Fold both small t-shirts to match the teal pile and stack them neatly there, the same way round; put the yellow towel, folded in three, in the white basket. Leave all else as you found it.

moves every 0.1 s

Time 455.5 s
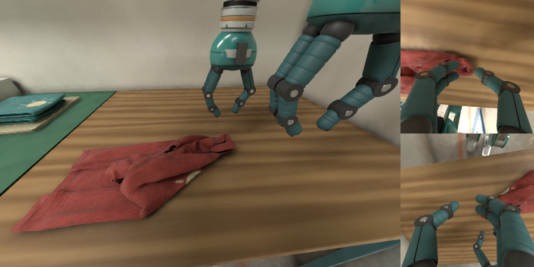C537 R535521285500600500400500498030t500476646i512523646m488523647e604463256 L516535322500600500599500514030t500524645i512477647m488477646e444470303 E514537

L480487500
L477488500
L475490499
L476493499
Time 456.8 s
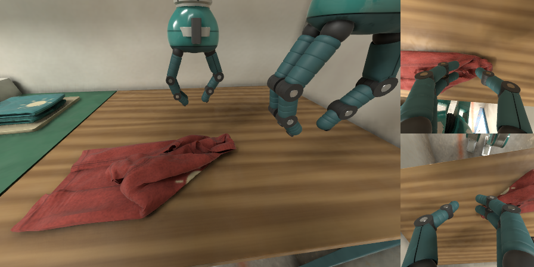C537 R535521285500600500400500499030t500476646i512523646m488523647e603463256 L498528322500600500599500514030t500524645i512477647m488477646e425465302 E514537

R495502503500508500500 L488499499
R493502504500511500500 L485499498
R491503505500513500500 L481499498
R489503505500515500500 L478499497
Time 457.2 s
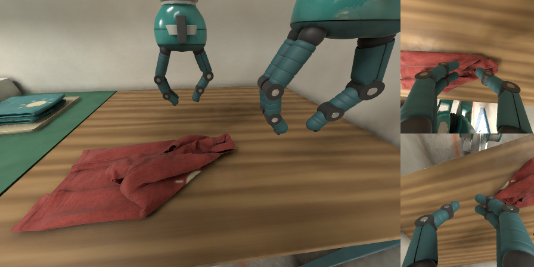C537 R532522287500600500401500514028t500477646i512522647m488522647e601464258 L492528321500600500599500514030t500524645i512477647m488477646e419465301 E514537

R488504506500516500500 L476499497e478494494
R488505507500516500500 L476498497
R487505507500516500500 L476498497
R486505507501516500500 L477499497
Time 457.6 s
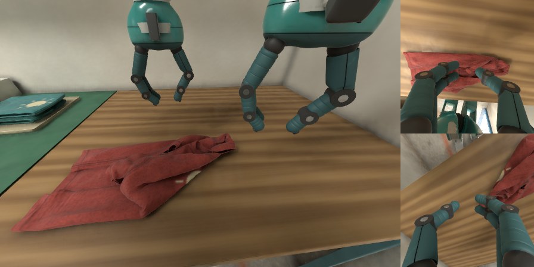C537 R527523289500600499407501537028t500477646i512522647m488522647e596466262 L481527320500600501599500514030t500524645i512477647m488477646e410463298 E514537

R486506508501516500500 L476500498
R486506508500516500500 L476500497
R485506508500516501500 L476500497
R484507508500516501500 L476500497
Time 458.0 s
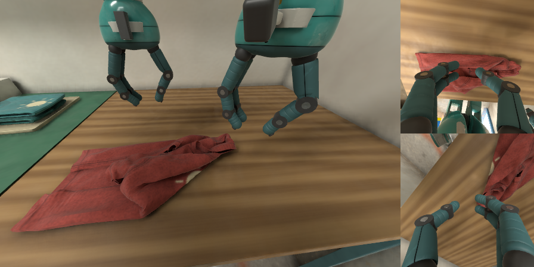C537 R520526293500600500419500558028t500477646i512522647m488522647e590468265 L471527319500600501599500514030t500524645i512477647m488477646e400461294 E514537

R484508508500516500500e484502507 L475501497
R484508509501516500500 L475500496
R483508509501515500500 L475500496
R482510509500516500500 L475502495
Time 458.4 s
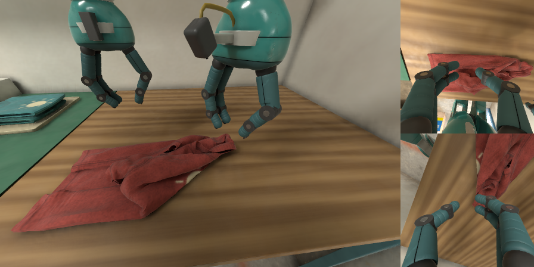C537 R513530297500600500434500576028t500477646i512522647m488522647e582470268 L460527317500600500599500514030t500524645i512477647m488477646e392460288 E514537

R481510509500516500500 L475502495
R481510510500516500500 L475501494
R480511510500516500500 L474501493
R480511510500516500500 L474502493
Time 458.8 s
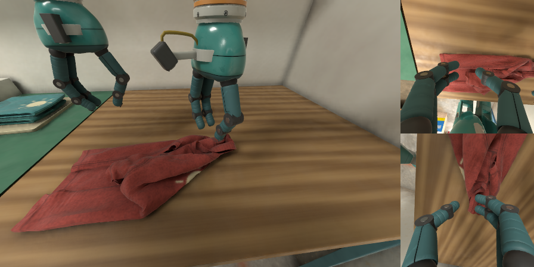C537 R505534301500600499455501589028t500477646i512522647m488522647e573473271 L450528315500600501599500514030t500524645i512477647m488477646e383458281 E514537

R479512511501516500500 L474503493
R479512511501515500500 L475503493
R481511509500513500500 L478502493
R483509508500512500500 L481502494
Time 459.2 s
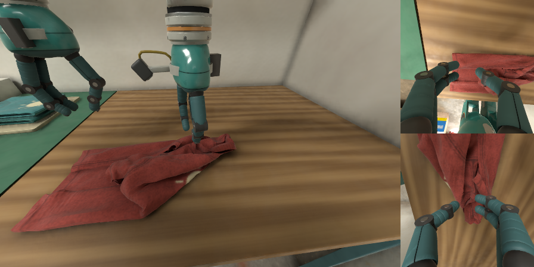C537 R496539305500600499475501597028t500477646i512522647m488522647e563476272 L439529312500600501599500514030t500524645i512477647m488477646e376455273 E514537

R487507507501509500500 L486502495
R491505505501506500500 L490502496499500500500
R496503503
R498501501500501501500 L498500500
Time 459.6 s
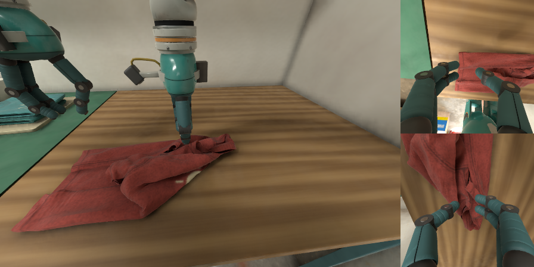C537 R492541307501600500485500599028t500477646i512522647m488522647e558477273 L434530310500600500599500514030t500524645i512477647m488477646e374454270 E514537

R500500500
hold
Rt500501500i500498500m500499500
R502502500501500500500i500499500
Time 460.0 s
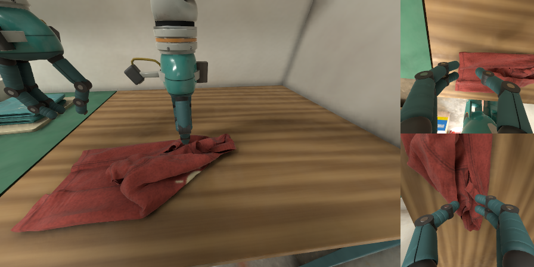C537 R492541307500600500485500599028t500477646i512522647m488522647e558478272 L434530310500600500599500514030t500524645i512477647m488477646e373454269 E514537

R504504499502500500500
R506506499503500500500
R507507499505500501500e511500499
R507510498506500501500e513501499
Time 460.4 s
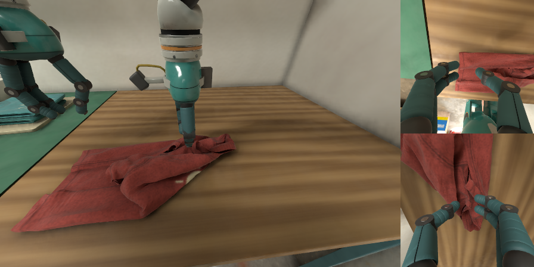C537 R494544307499600505486495599026t500478646i512521647m488521647e562478272 L434530310500600500599500514030t500524645i512477647m488477646e373454269 E514537

R507511498506500501500
R504513498504500501500
R502512500503500501500
R500512500502500500500
